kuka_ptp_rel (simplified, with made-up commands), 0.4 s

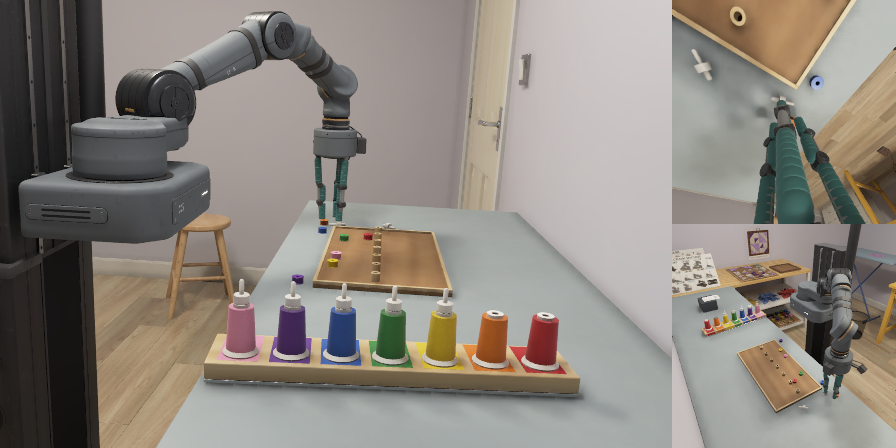R joints -89 36 57 64 -19 69 51, 351 539 31, 1 1 -100, -30 -95 -1, 33. Torso joints 710. Base. Camera 431 -924 335, -5 97 -22, 100 6 5

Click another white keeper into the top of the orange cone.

PTP_REL {A1 0.99, A2 -1.99, A3 0.46, A4 -2.08, A5 -0.65, A6 1.95, A7 0.36}
